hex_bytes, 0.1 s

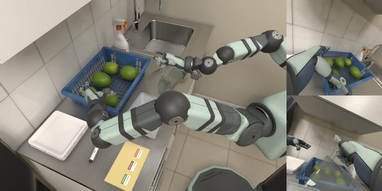R 46 538 623, -80 59 -12, -55 -64 53, 0, tips 54 80 67, 19 36 51, 4 37 47, -10 37 45. L -169 581 568, 38 34 86, 92 -2 -40, 81, tips 12 31 89, 18 -110 93, 3 -111 91, -11 -111 88. Camera 842, -1 74 67, 100 1 0

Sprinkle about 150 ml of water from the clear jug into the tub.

7E08047E97E6848838FFF800800800800800800800800800800800800800800800800800800000800800800800800800800800800800800800
